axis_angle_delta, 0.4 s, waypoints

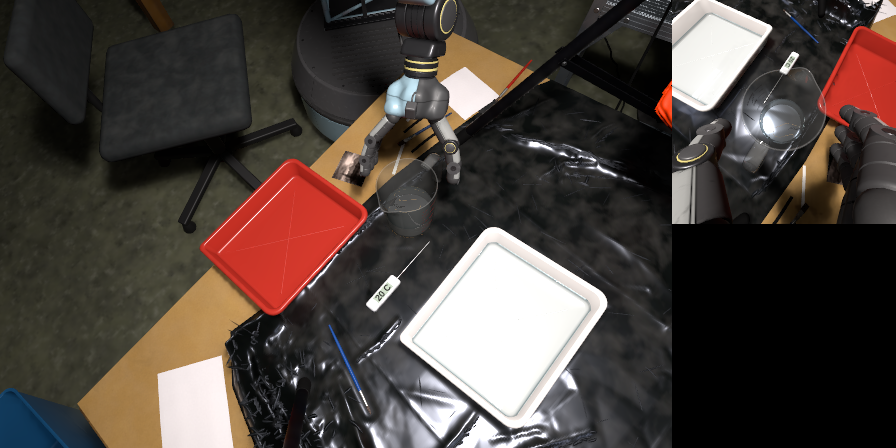R 711 39 147, 57 -19 -80, -31 -95 1, 144, tips 0 -85 177, 30 82 178, 0 82 178, -30 82 178. Camera 1229 24 985, -44 -14 -89, 4 98 -18

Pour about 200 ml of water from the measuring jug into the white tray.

position: 3.0 -0.9 -4.2; rotation: 0.15 -0.77 0.62 0.2; gripper: 13.1; thumb: 0.0 0.8 0.0; index: 0.0 -0.7 0.0; middle: 0.0 -0.7 0.0; ring: 0.0 -0.7 0.0
